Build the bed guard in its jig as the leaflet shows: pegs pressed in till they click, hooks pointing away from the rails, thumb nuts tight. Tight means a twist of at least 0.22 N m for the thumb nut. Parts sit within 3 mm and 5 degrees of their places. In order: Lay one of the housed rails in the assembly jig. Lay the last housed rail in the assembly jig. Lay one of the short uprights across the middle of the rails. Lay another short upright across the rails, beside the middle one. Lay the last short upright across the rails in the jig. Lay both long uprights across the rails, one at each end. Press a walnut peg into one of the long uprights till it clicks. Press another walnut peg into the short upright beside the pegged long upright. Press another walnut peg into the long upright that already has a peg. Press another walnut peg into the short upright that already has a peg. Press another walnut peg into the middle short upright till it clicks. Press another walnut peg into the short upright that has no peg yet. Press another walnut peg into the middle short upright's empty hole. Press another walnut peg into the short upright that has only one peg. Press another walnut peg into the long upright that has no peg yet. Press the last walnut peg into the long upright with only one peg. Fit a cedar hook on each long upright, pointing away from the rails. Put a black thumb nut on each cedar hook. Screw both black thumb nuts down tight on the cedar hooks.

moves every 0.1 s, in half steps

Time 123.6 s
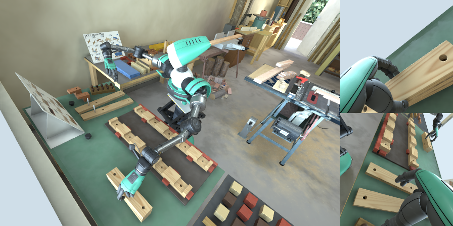C541 R416670537500600498553499415093t515493624i524601626m506601625r490540566l479539560e453647614 L483698334501600498567501574051t515487624i524421625m506421625r490459559l479460554e555662414

Lt501481497i499511498m500510498l500499498
Lt501484498i499510499m500509499r500499498l500499498
Lt501484498r499499498
L502496502t502478497i499512499m499511498l500499499
L502490502502502500500t502473495i499514498m499513497r499499499
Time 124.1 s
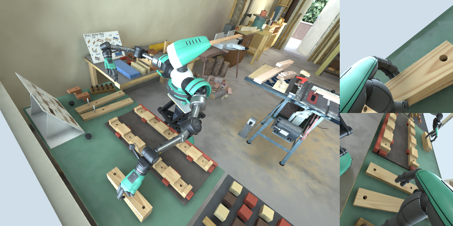C541 R416670537500600498553499415093t515493624i524601626m506601625r490540566l479539560e453647614 L483698334501600498567501574052t515488624i524421625m507421625r490459557l478458551e555662414

L504480508502506500500t502471495i499515498m499514497
L507468522500512500500t502472495r500498499
L514468539500522498500t502473495m500513497
L522476555500530496500e563506489
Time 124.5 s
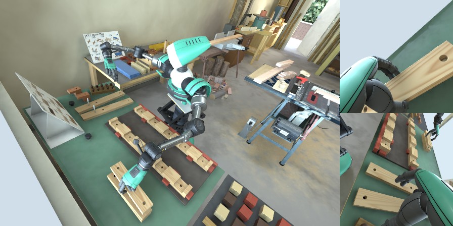C541 R416670537500600498553499415093t515493624i524601626m506601625r490540566l479539560e453647614 L485693339502600498575500566051t515488624i524422626m506422626r490457556l478458551e560662413

Re500492500 L525484565500536496500t502475496i499513498m500511497
L527488569500538496500
L527488569502540496500t502476496i499512498
L527488569502540496500t502477496
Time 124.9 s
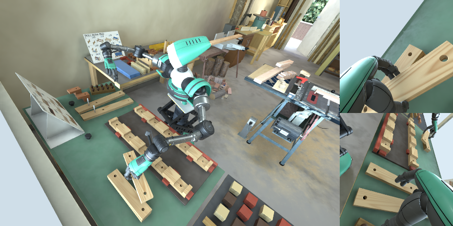C541 R416670536500600498553499415093t515493624i524601626m506601625r490540566l479539560e453646614 L490691353504600496590498544052t515488624i524422626m507422626r490457556l478458551e574664411

L525490571502540496500m499510497
L525490571502540496500
L527492569502540496500
L527494569502540496500t502475496m500511497
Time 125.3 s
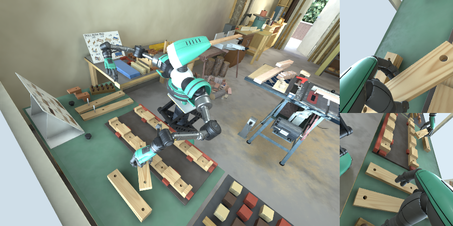C541 R416670536500600498553499415093t515493624i524601626m506601625r490540566l479539560e453646614 L495689367506600495598495517052t515489624i524422626m506422625r490457556l478458551e584663412

L527496569502540496500
L525498569502538496500
L525498569502538496500
L527498569502540496500
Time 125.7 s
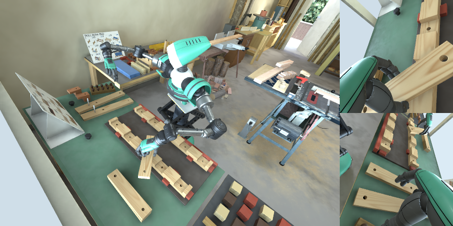C541 R416670537500600498553499415093t515493624i524601626m506601625r490540566l479539560e453646614 L500689381508599493599492490052t515488624i524422626m506422625r490457556l478458551e592661413

L527498569502540496500
L527498569502540496500
L527500569502538496500
L527500569500540496500
